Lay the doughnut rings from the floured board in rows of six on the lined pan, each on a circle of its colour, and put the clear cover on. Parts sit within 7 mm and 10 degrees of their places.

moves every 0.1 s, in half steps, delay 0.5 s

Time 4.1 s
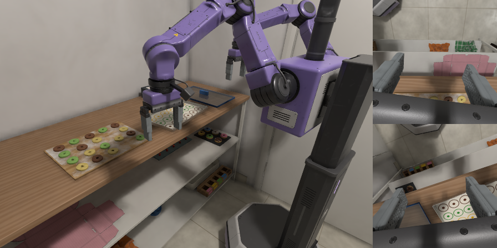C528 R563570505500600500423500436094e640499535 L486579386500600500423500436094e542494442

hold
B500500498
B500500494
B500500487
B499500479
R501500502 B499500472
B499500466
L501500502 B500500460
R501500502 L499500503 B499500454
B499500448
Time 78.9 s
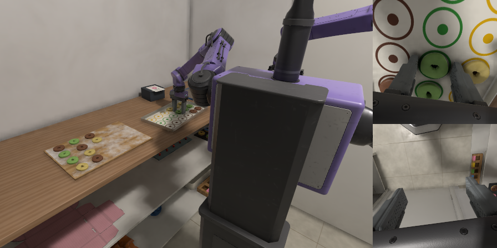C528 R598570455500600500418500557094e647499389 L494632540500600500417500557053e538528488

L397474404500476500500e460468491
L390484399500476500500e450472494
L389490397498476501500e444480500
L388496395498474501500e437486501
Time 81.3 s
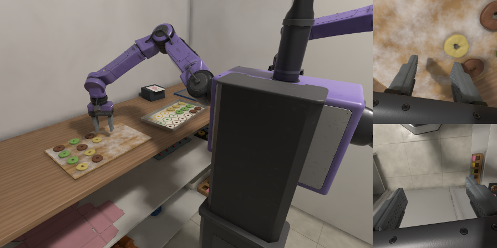C528 R598570455500600500418500557094e647500389 L410622463501600500400501494053e481525478

hold
hold
hold
L501520502
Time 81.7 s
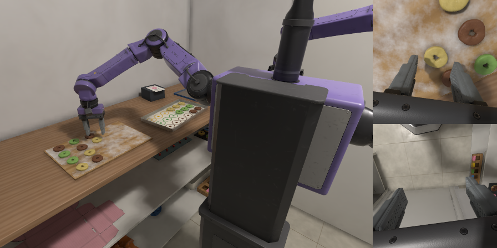C528 R598570455500600500418500557094e647500389 L403622457500600499401500487053e476528476

L499540503
L499550503
L498546501
L500532500
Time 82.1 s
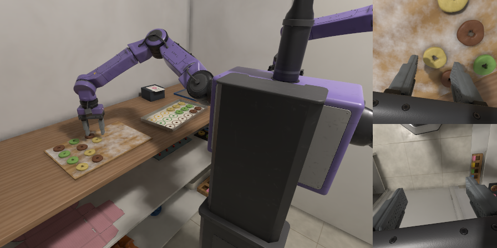C528 R598570455500600500418500557094e647500389 L403622457500600500401500487053e476528476

L500522500
hold
hold
hold
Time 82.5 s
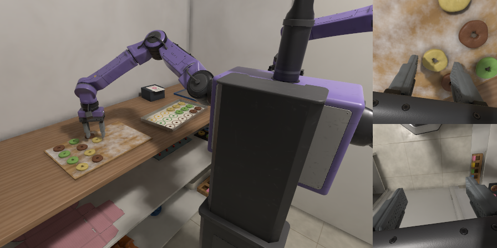C528 R598570455500600500418500557094e647500389 L403626457500600500401500487053e474530475

L500500500500500500484
hold
hold
hold
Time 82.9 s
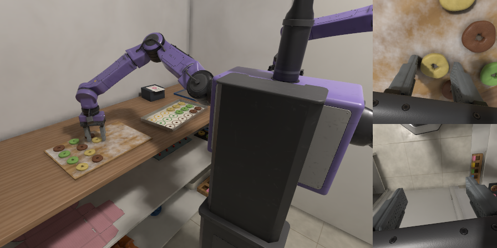C528 R598570455500600500418500557094e647500389 L403631457500600500401500487053e473532475

L502496499
L504482503
L509462509
L526448529500508500500
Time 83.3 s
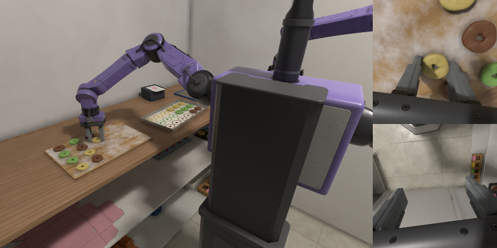C528 R598570455500600500418500557094e647500389 L403631458500600500401500487042e473532475

L546440551500518500500
L570450579500524500500
L587462599500528500500e588452531
L600478613499530498500e595460532
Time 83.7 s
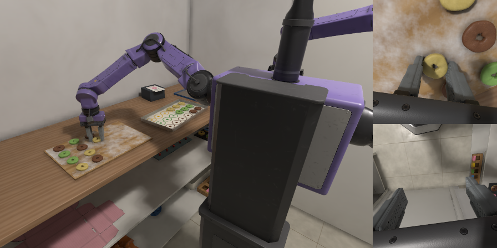C528 R598570455500600500418500557094e647500389 L403630458500600500401500487038e473532475

L606488619499530498500e597468531
L607494621499530498500e594474526
L607496621500530500500e591480521
L607498621502530499500e587484516
